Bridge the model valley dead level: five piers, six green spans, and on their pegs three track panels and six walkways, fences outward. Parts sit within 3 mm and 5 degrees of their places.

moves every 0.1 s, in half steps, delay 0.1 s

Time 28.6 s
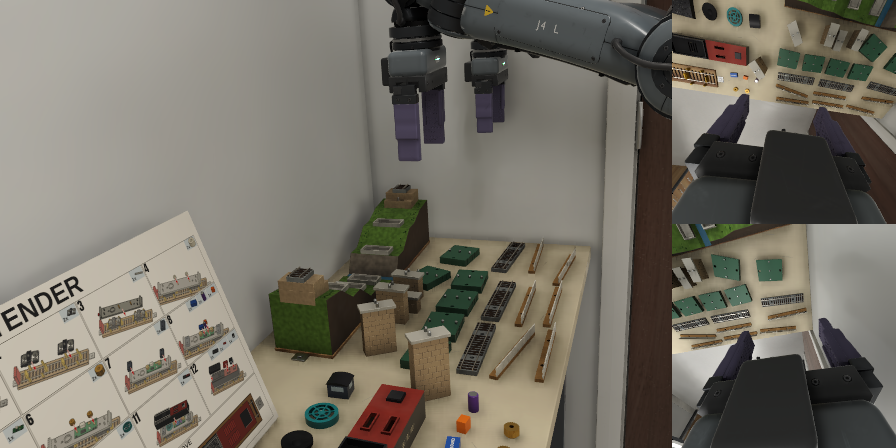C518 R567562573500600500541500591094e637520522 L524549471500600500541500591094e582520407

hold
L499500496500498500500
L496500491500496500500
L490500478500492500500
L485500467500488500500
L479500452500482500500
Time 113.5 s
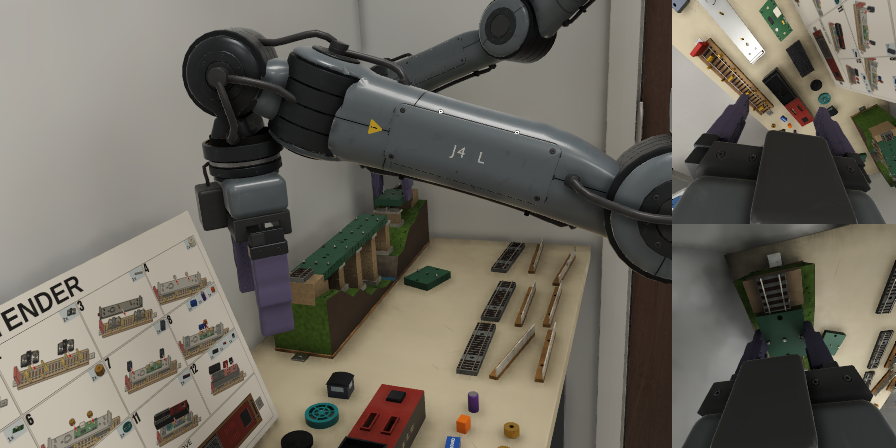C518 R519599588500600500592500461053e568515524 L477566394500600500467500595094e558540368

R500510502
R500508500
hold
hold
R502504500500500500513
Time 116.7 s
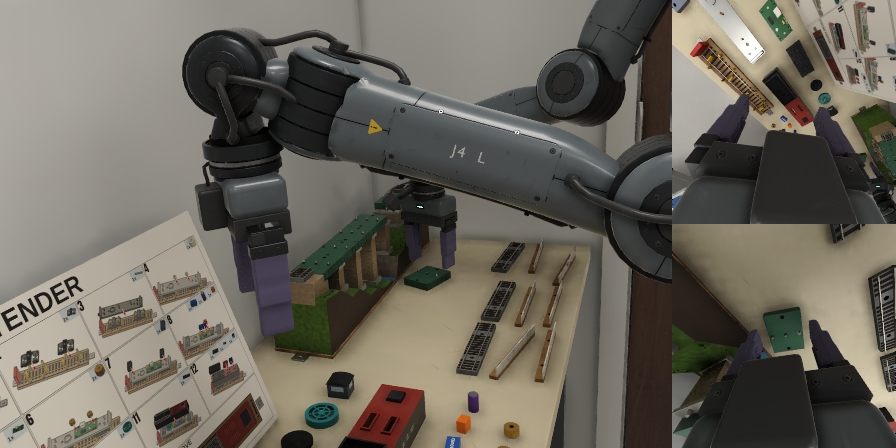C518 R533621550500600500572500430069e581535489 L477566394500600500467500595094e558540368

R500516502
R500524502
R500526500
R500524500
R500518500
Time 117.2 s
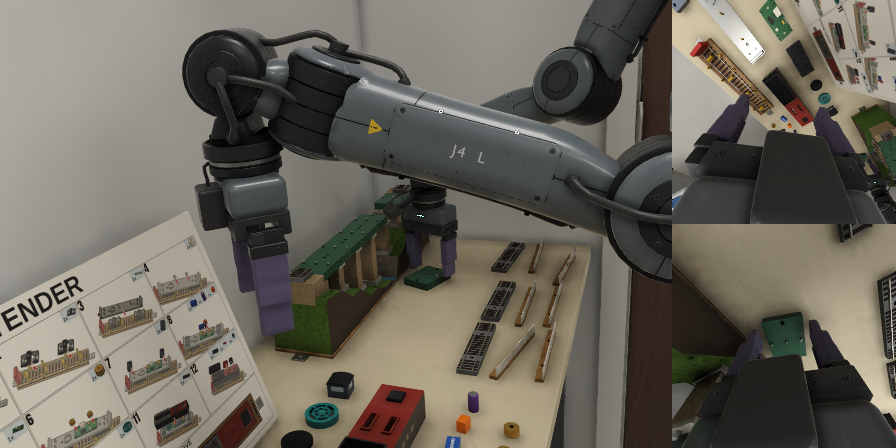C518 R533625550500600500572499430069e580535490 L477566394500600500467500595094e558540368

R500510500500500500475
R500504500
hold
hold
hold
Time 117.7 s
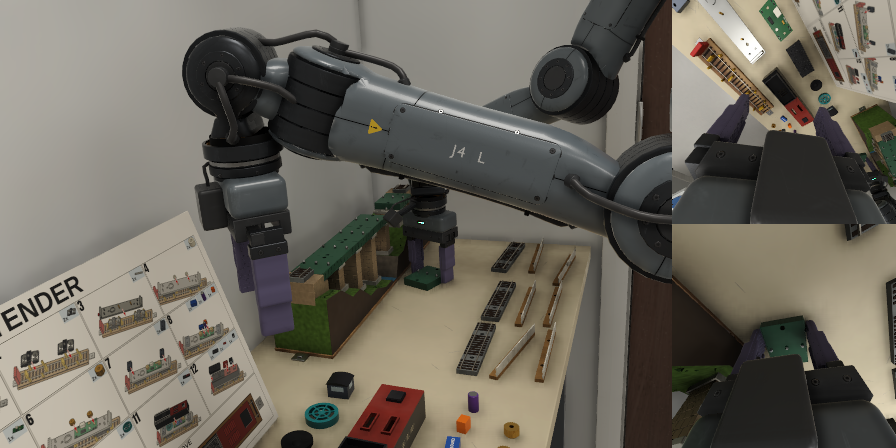C518 R533629550500600500572499430054e580534491 L477566394500600500467500595094e558540368

hold
R500498500
R500490500
R500476500
R499452502
R495428505500498500500
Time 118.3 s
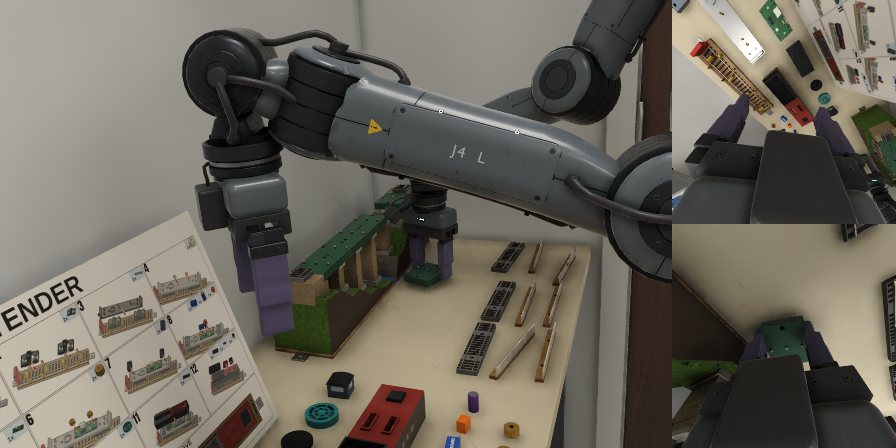C518 R533626550500600500572500430053e580535490 L477566394500600500467500595094e558540368

R488406516500496500500
R480392526500492500500e526506561
R468390537500486500500e539504593
R462402545498480499500e522490600
R450430562498470499500
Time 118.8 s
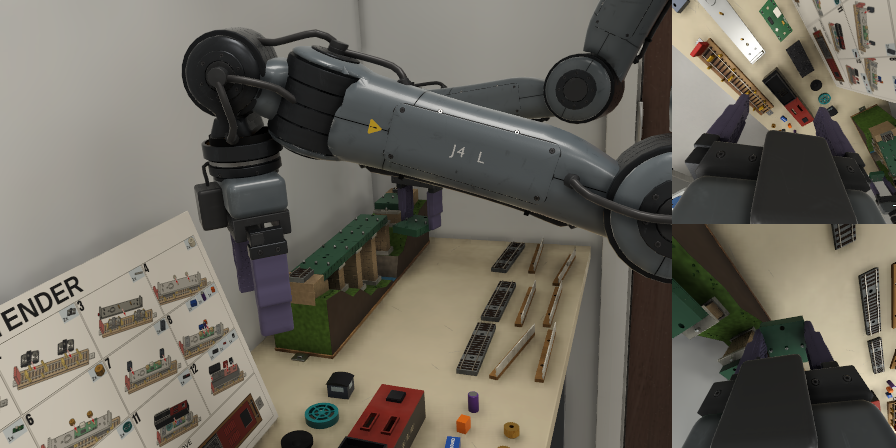C518 R528600555499600501576501435053e587536501 L477566394500600500467500595094e558540368

R437460576498462500500
R440490571500468500500
R453512558502478501500
R473524532502488501500
R489524513500494502500
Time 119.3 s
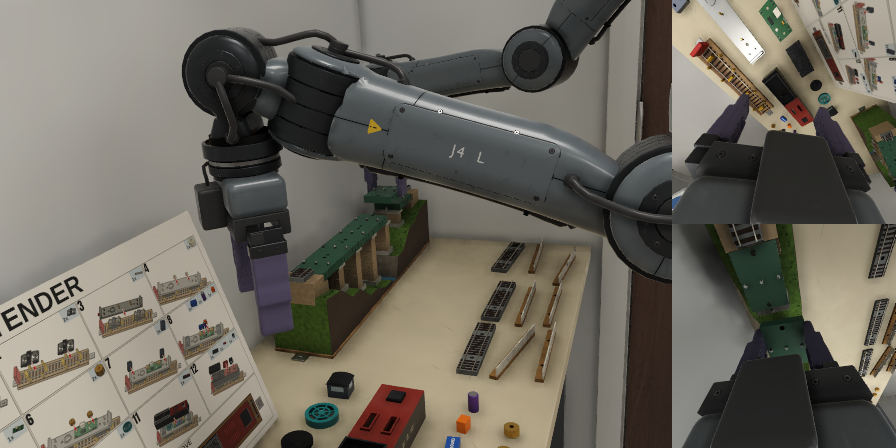C518 R514592573500600499591499459053e573524514 L477566394500600500467500595094e558540368

R499516504
R500504502
hold
hold
R500504502507502496500
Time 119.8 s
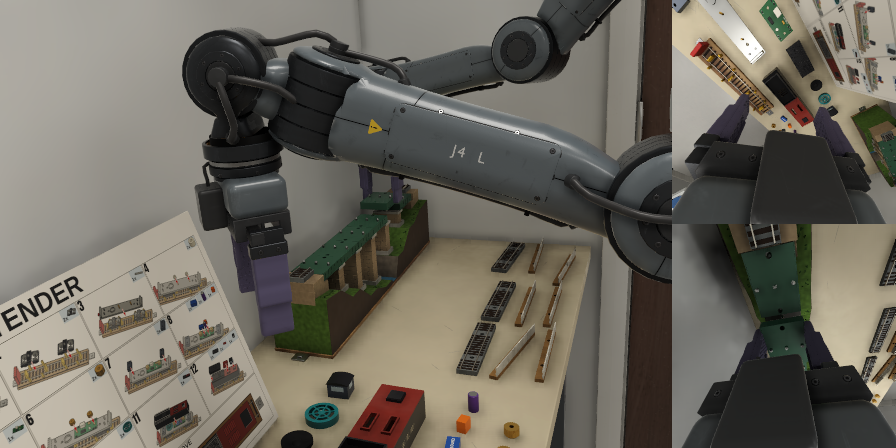C518 R512595574500600500592500461053e571523514 L477566394500600500467500595094e558540368

R503508503515502494500
R502510500511500495500
R500510498
R498506499
R497502497
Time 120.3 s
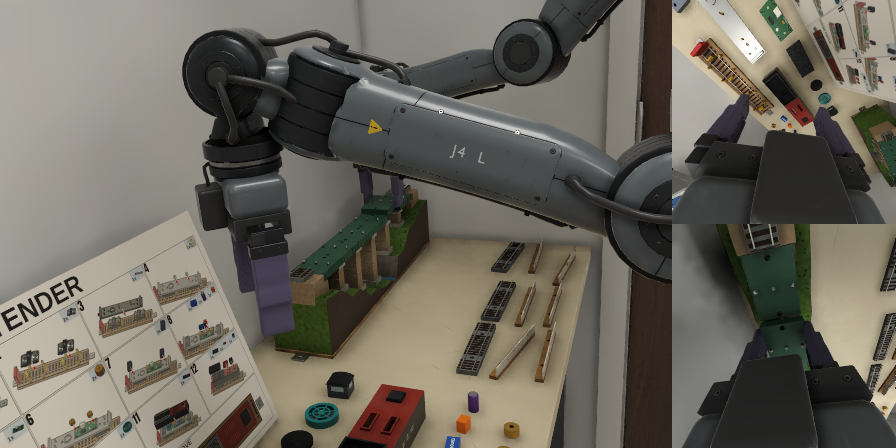C518 R513597575503600507592500460053e571523513 L477566394500600500467500595094e558540368

R499504496496500501500
R500506500493500504500
R500508502491500504500
R500510502491500504500
R500510502
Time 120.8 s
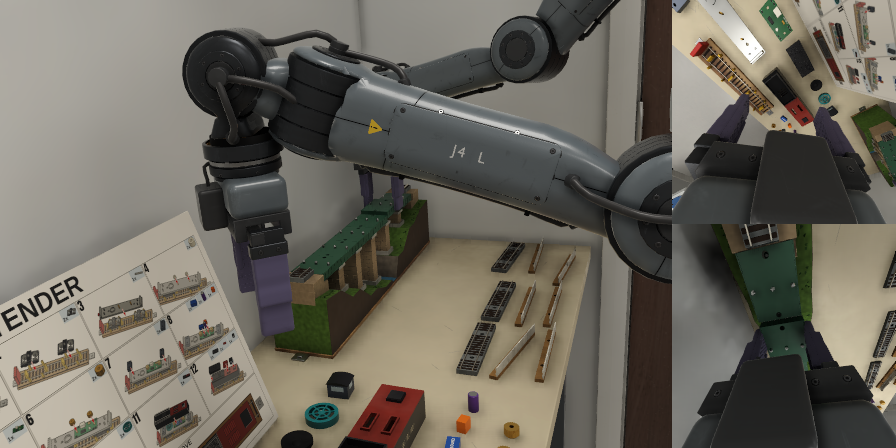C518 R513599574501600501592500460053e570523514 L477566394500600500467500595094e558540368

R500508502
R500508500
R500506498
hold
R500502500
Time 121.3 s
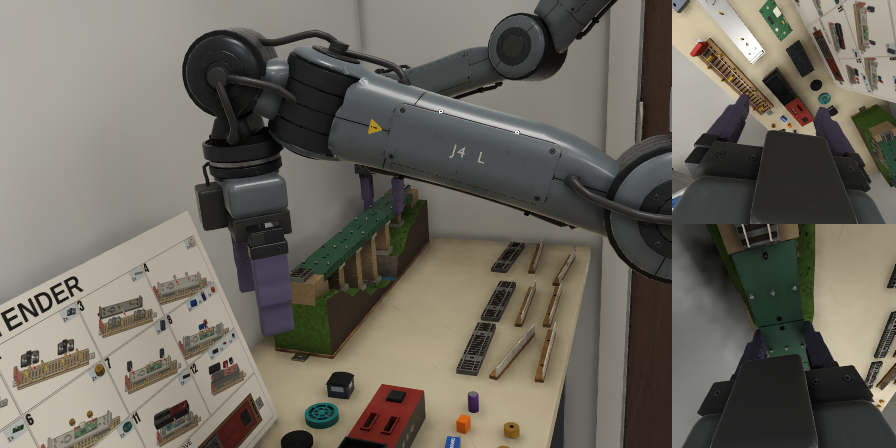C518 R513601575500600500592500460053e570522514 L477566394500600500467500595094e558540368

hold
hold
R500502500500500500513
hold
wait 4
R500494500
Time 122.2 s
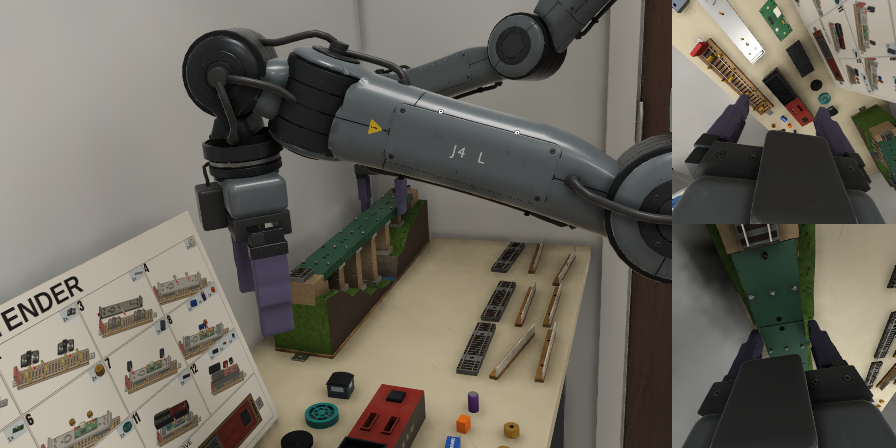C518 R513601575500600500592500460066e569522514 L477566394500600500467500595094e558540368

R500484500
R502470500500500500477
R504454501
R520456499
R547474496
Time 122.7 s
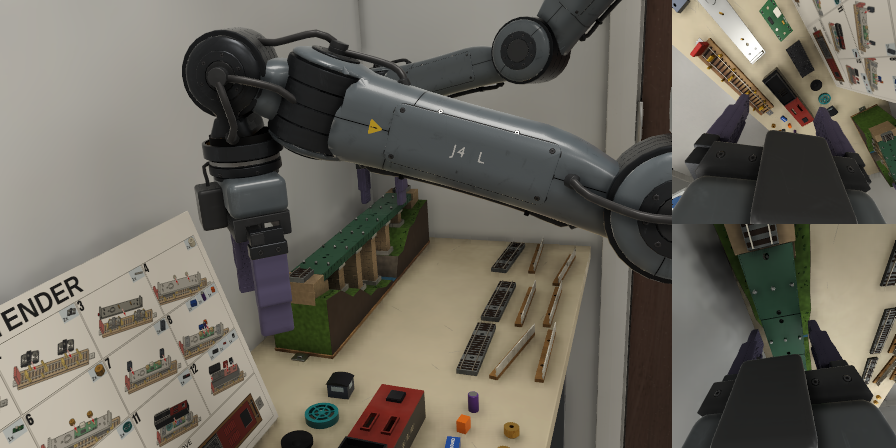C518 R513595574500600500592500460066e571523514 L477566394500600500467500595094e558540368

R576502491500502498500
R598524487500504498500
R606540487500506500500
R607548489498506500500
R604552488498504500500
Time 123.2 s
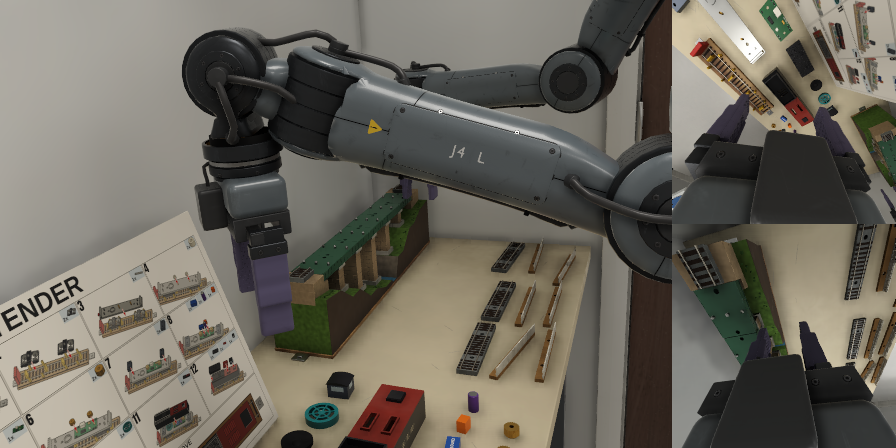C518 R534596572500600500591500458043e590535510 L477566394500600500467500595094e558540368

R603554490500504498500
R602558488501506498500
R598556489
R588554490500502500500
R570550492500502500500
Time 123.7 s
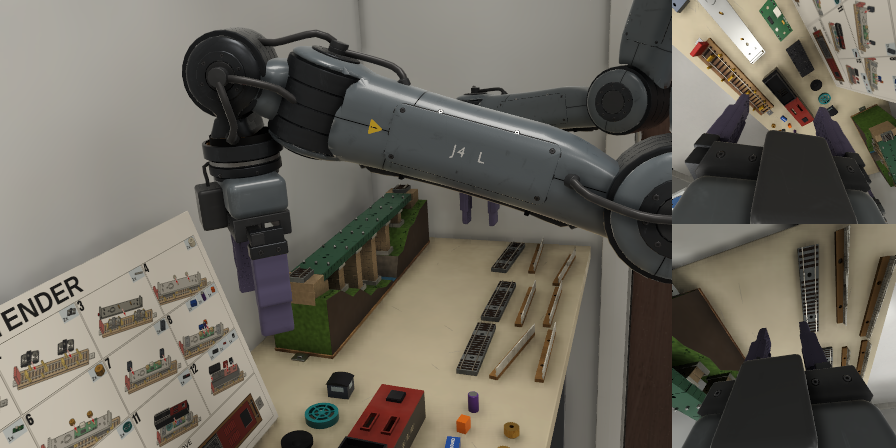C518 R563611569500600500589500454043e603542496 L477566394500600500467500595094e558540368

R544542495
R520530497
R506518500
hold
hold
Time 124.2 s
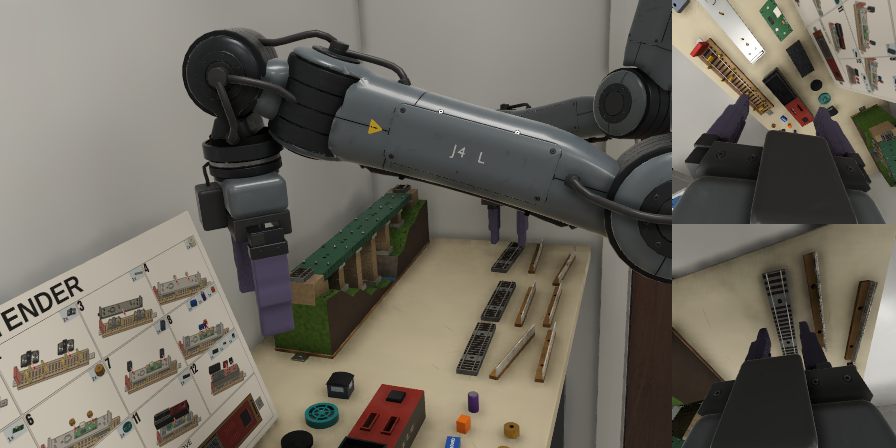C518 R574621567500600500588500453043e602542490 L477566394500600500467500595094e558540368

hold
R500504500
R498508500
R498514500500502500500
R500522500
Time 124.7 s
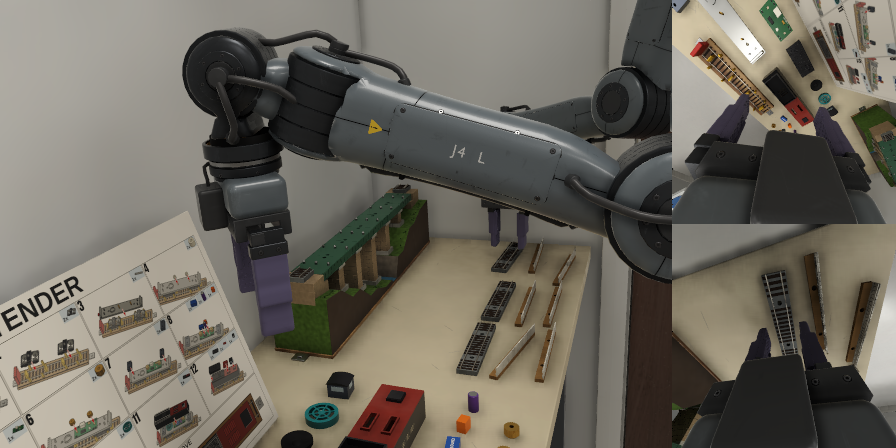C518 R574623568500600500588500453043e601542490 L477566394500600500467500595094e558540368

R500524500
R498522500
R500516500
R501510498500500500475
R500506498
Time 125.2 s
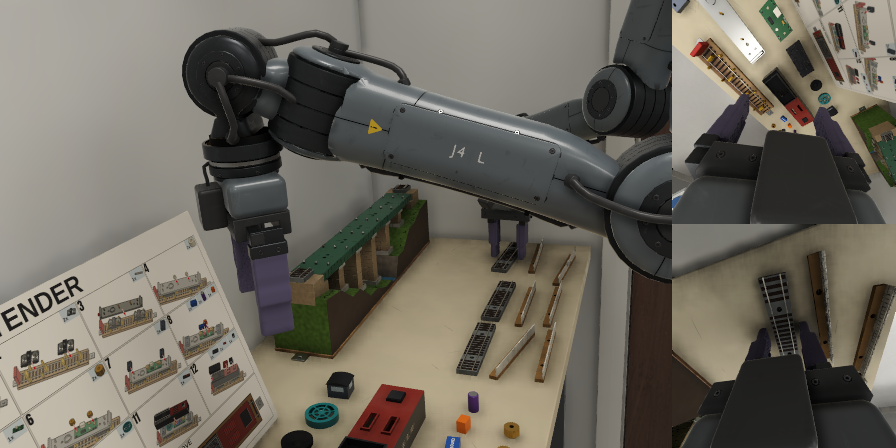C518 R574628567500600500588500453043e598542490 L477566394500600500467500595094e558540368

hold
hold
hold
hold
R500498500
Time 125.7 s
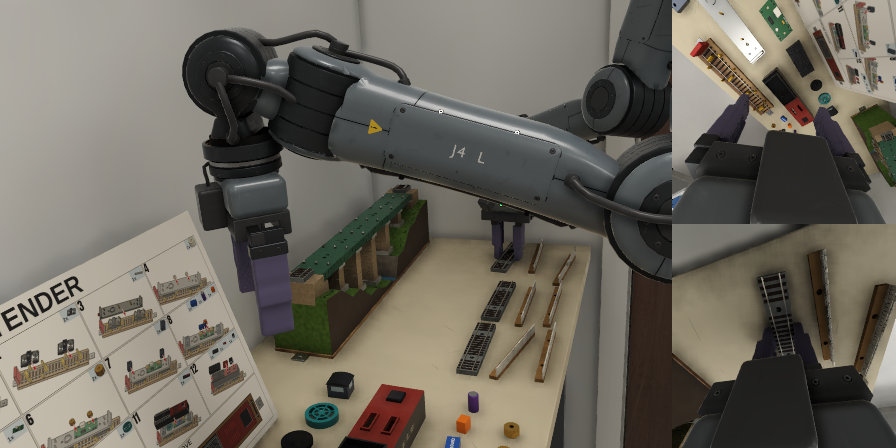C518 R573629567500600500588500452029e598541490 L477566394500600500467500595094e558540368

R500488502
R497476503500496500500
R485460504500484500500
R472448505500472500500
R459442509500456500500
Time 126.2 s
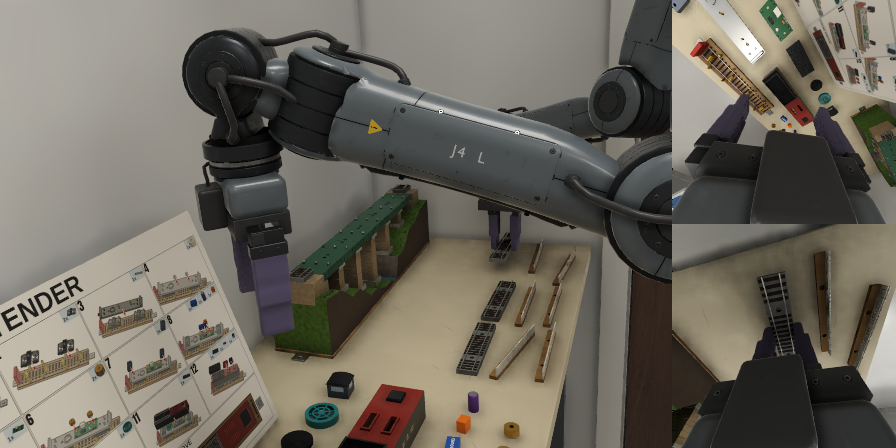C518 R571622568500600500592500460029e601542490 L477566394500600500467500595094e558540368

R453444510500442500500
R453450510500434500500
R454456508498432500500
R457458509498432500500
R459460509500432500500
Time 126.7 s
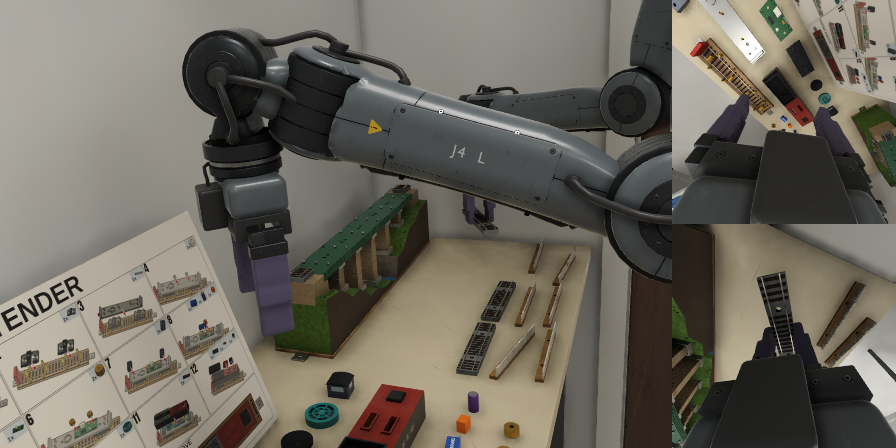C518 R559608570500600500598500518029e607543497 L477566394500600500467500595094e558540368

R463462508500432500500
R463466508500432500500
R463468508500432502500
R463472508500432502500
R465476507500432500500
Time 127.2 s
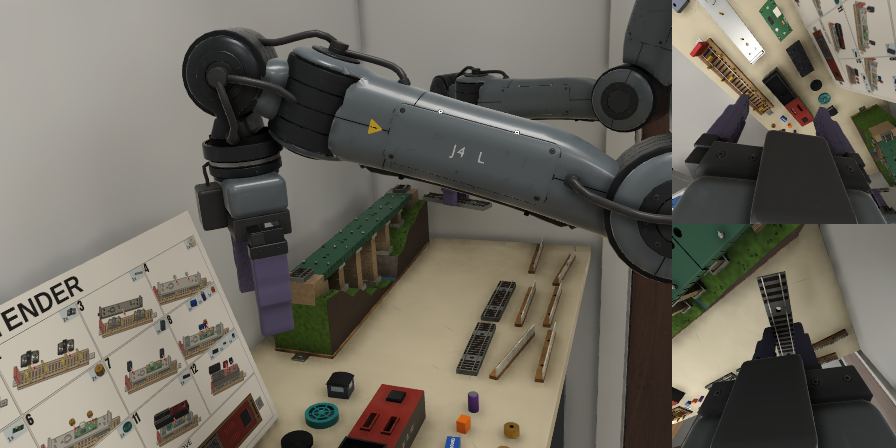C518 R548598572500600500566500575029e606541503 L477566394500600500467500595094e558540368

R465478507500432500500
R465482507498432500500
R465484507498432500500
R465486507500432500500
R465486507500432502500
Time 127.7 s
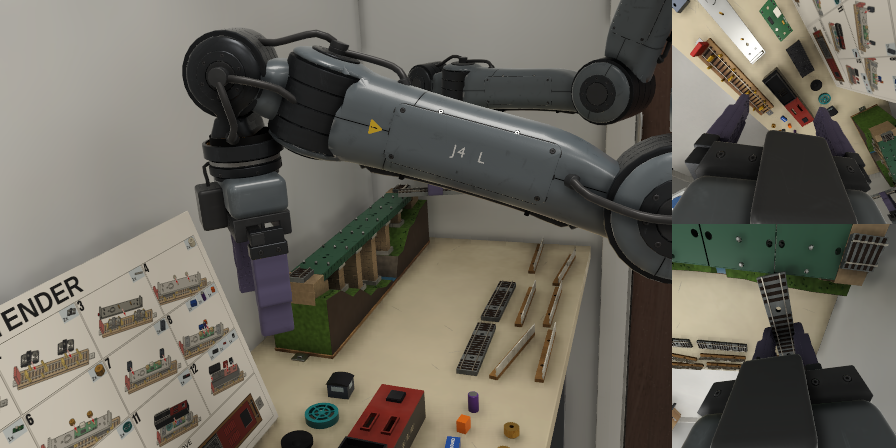C518 R538593574500600500506500600029e600539507 L477566394500600500467500595094e558540368

R463488508500432502500
R461492508500432500500
R459494509500432500500
R457494509500432500500
R455494510500434500500
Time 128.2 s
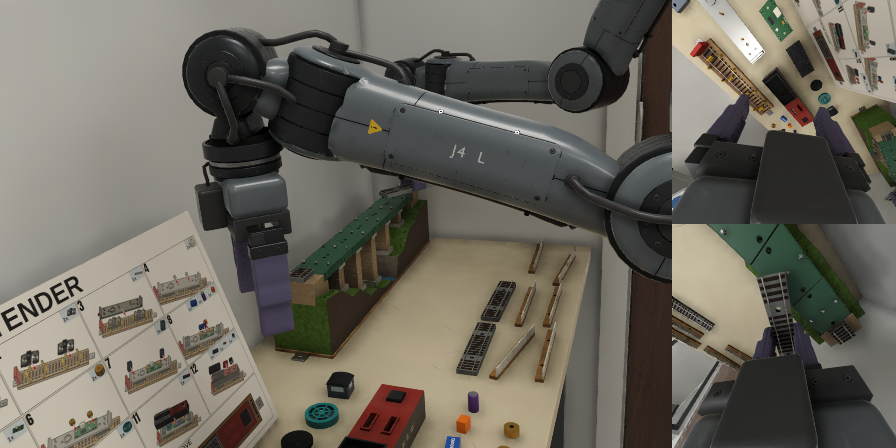C518 R527590577500600500442500582029e592535513 L477566394500600500467500595094e558540368

R453496508500436502500
R455502510500444502500
R461508508500456500500
R472514505500474500500
R486518503500488502500
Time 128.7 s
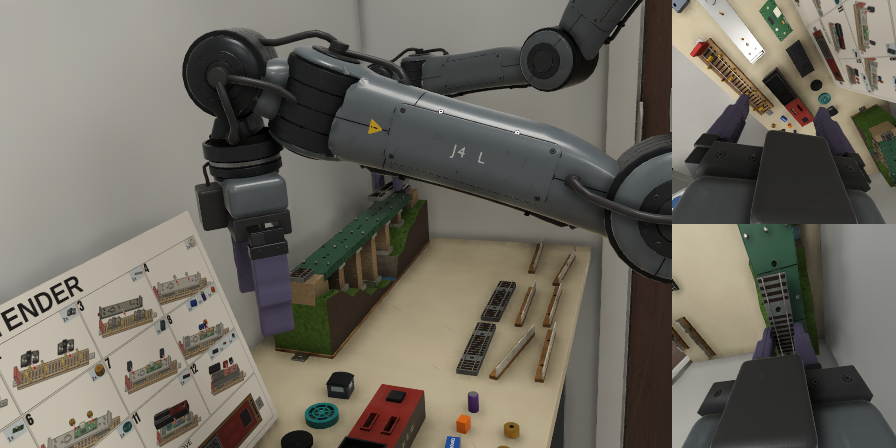C518 R515591579500600500409500542029e584527522 L477566394500600500467500595094e558540368

R496514501
hold
hold
hold
R501506498
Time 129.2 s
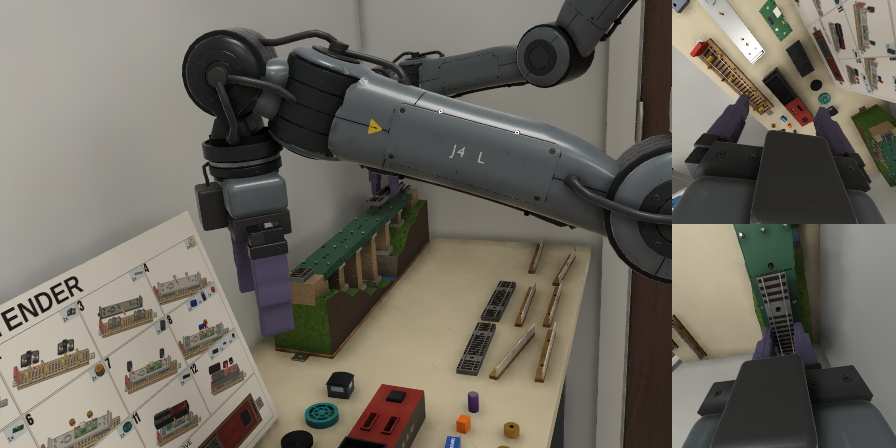C518 R514593579500600500408500539029e583526524 L477566394500600500467500595094e558540368

R501512498
R502514500
R500510502
R500508502
R500508502
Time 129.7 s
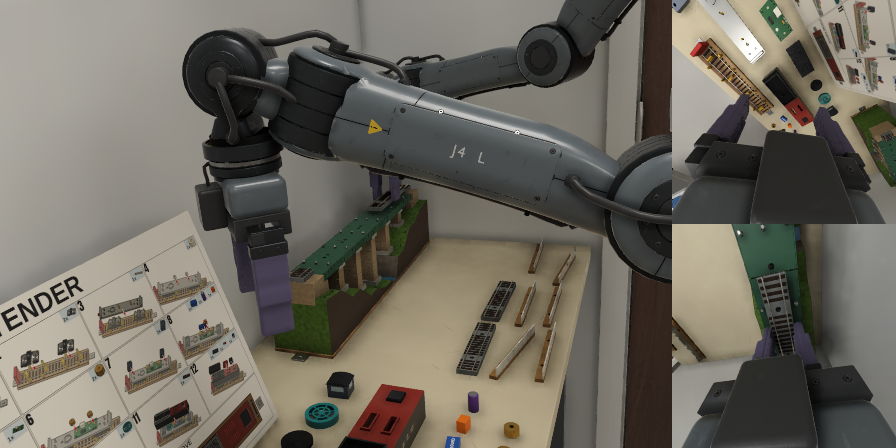C518 R515596579500600500408500539029e583525525 L477566394500600500467500595094e558540368

R500510502
R500508500
hold
hold
R500502500500500500511
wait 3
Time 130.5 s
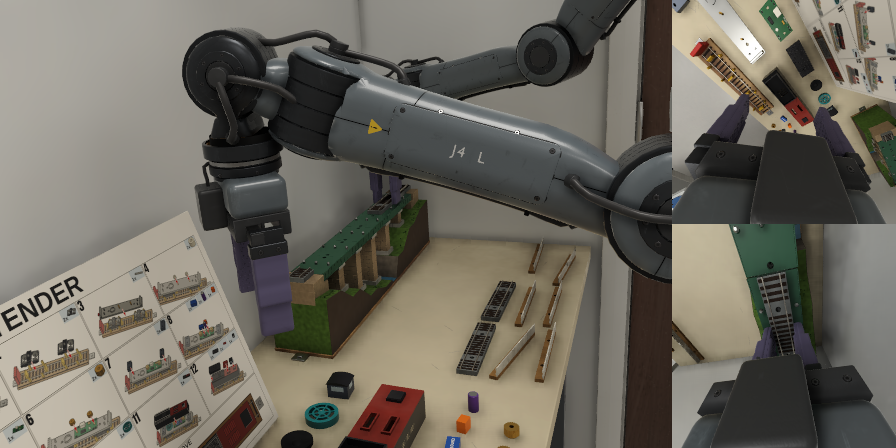C518 R515598580500600500408500539029e583525525 L477566394500600500467500595094e558540368

hold
hold
R500494500
R500482500
R506474490500500500503
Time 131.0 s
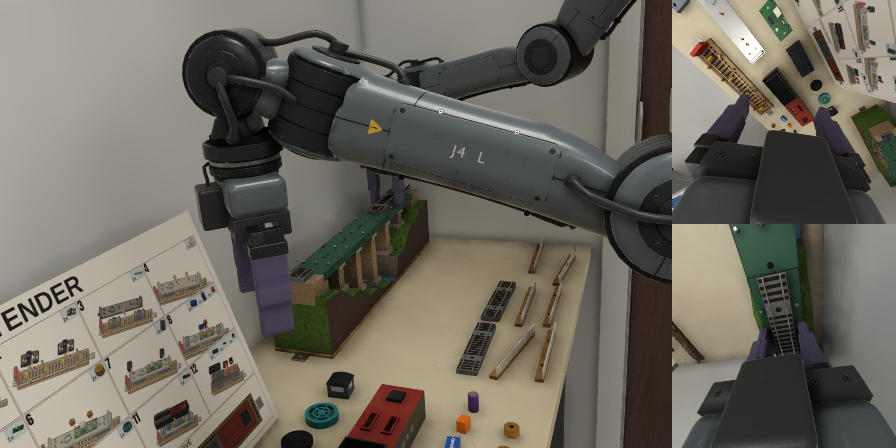C518 R515597580500600500408500539040e583525525 L477566394500600500467500595094e558540368

R515468478
R532482455
R548506432
R562528414
R567540406
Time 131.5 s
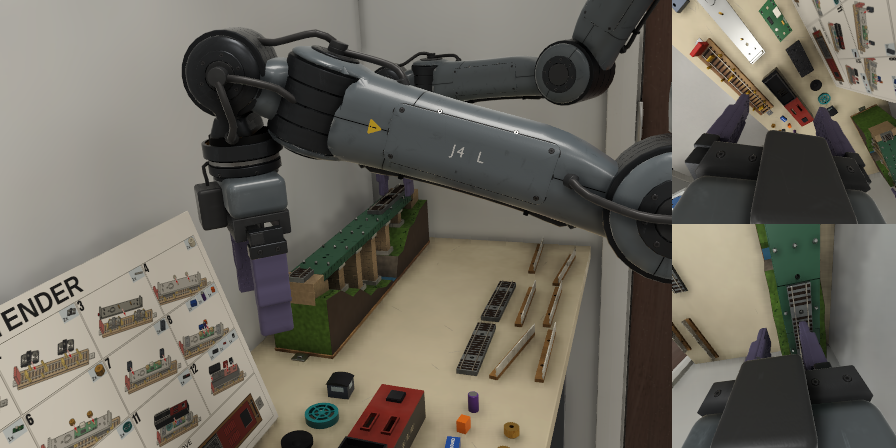C518 R521592570499600501408499539043e590534514 L477566394500600500467500595094e558540368

R567544406500502498500
R567546406
R567548406
R565546409498502500500
R565546409
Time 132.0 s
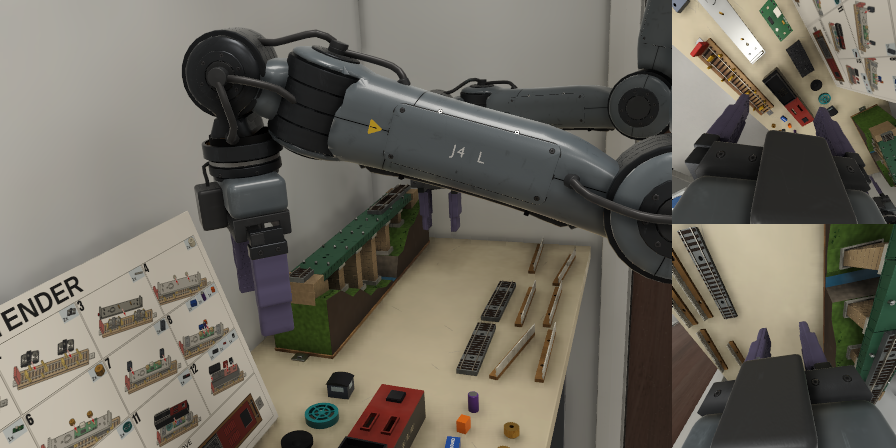C518 R540604544500600501408500540043e611544493 L477566394500600500467500595094e558540368

R563546409
R558546419e585494470
R547542434
R532538455
R515530480
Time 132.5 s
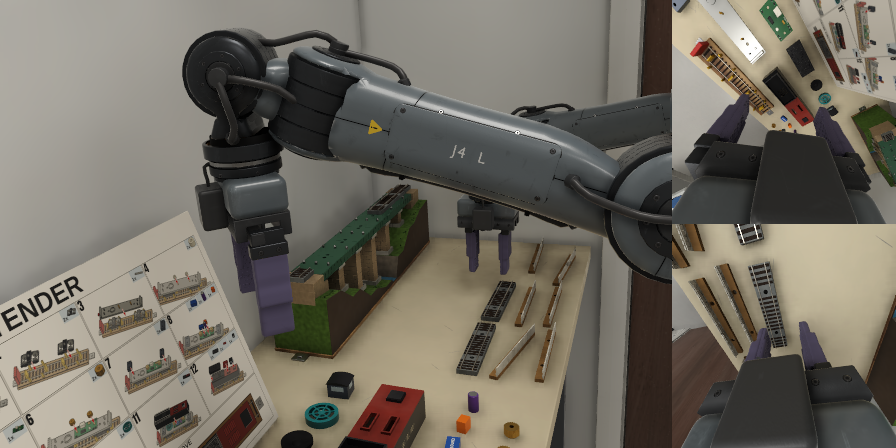C518 R556617521500600500409500541043e634543483 L477566394500600500467500595094e558540368

R504520493
hold
hold
hold
R498502500
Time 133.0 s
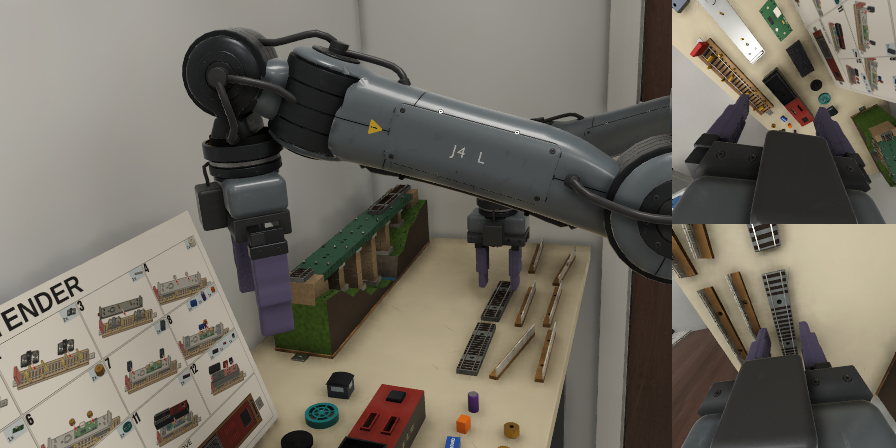C518 R558621518500600500409500541043e637543484 L477566394500600500467500595094e558540368

R498508500
R500516500
R500522500
R500524500500502500500
R500522502
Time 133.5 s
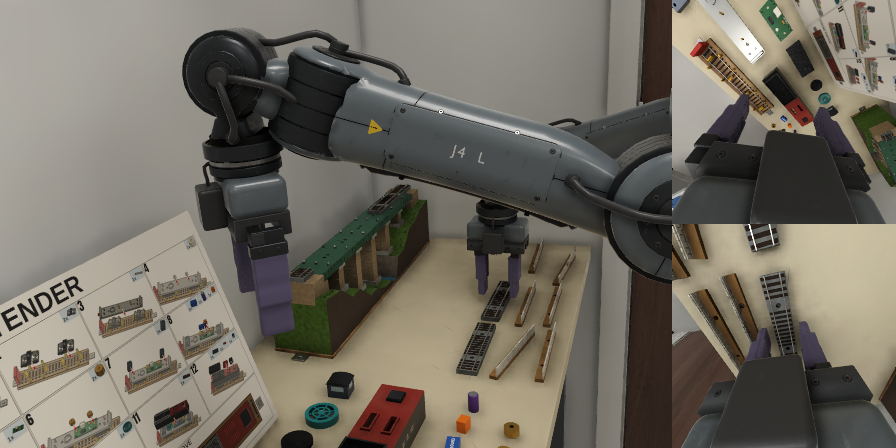C518 R558625518500600500409500541043e637543486 L477566394500600500467500595094e558540368

R500516500
R500510500500500500475
hold
R500502500
hold
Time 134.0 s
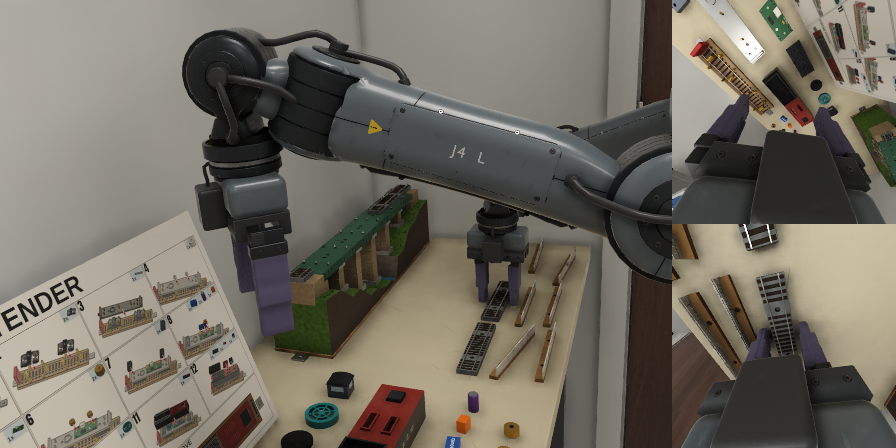C518 R558629518500600500409500542043e636543488 L477566394500600500467500595094e558540368

hold
hold
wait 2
R500498500
R500488500
R494476500
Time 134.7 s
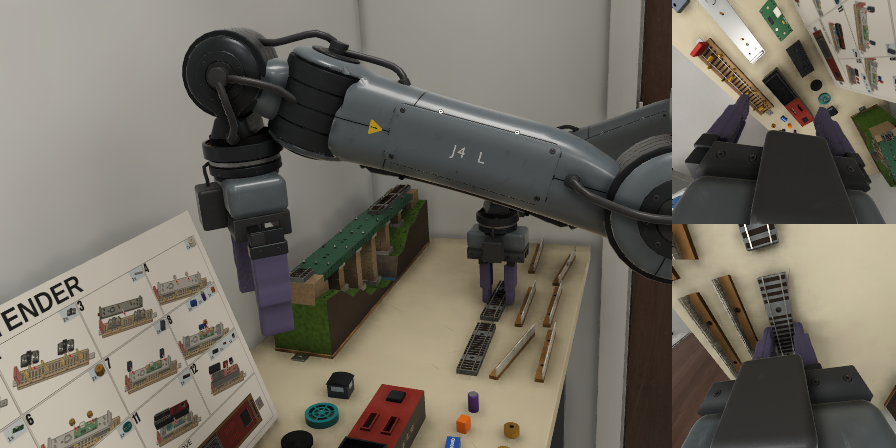C518 R558628518500600500409500542029e636543488 L477566394500600500467500595094e558540368

R474462496
R451452494
R422448493
R402446490
R394444490500498500500
